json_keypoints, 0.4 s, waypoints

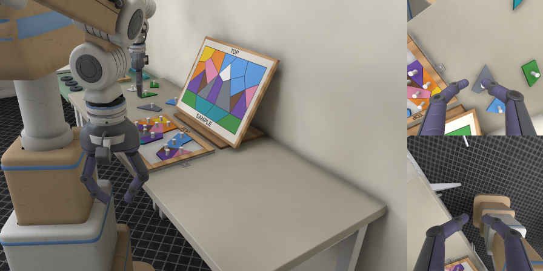R 236 -341 156, 0 0 -100, -100 0 0, 23, tips 0 -20 146, 0 20 146. L 206 400 81, 0 1 -100, -5 100 1, 23, tips 0 20 147, 0 -20 147. Base. Camera 343 -848 528, 7 89 -45, 100 -7 2
{"right": {"points": [235.8, -341.9, 275.7, 257.9, -341.3, 155.8, 214.6, -341.5, 155.6], "thumb": [0.0, -20.1, 146.4], "index": [0.0, 19.7, 146.3]}, "left": {"points": [206.4, 399.7, 201.1, 205.2, 422.0, 81.2, 207.2, 378.9, 81.0], "thumb": [0.0, 20.0, 146.6], "index": [0.0, -19.8, 146.9]}, "base": [0.0, 0.0, 0.000]}

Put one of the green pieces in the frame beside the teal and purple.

{"right": {"points": [236.0, -341.4, 275.9, 258.1, -340.9, 155.9, 214.8, -341.1, 155.8], "thumb": [0.0, -20.3, 146.4], "index": [0.0, 19.8, 146.3]}, "left": {"points": [211.5, 566.6, 185.7, 210.4, 588.6, 65.8, 212.9, 545.8, 65.6], "index": [0.0, -19.6, 146.9]}}
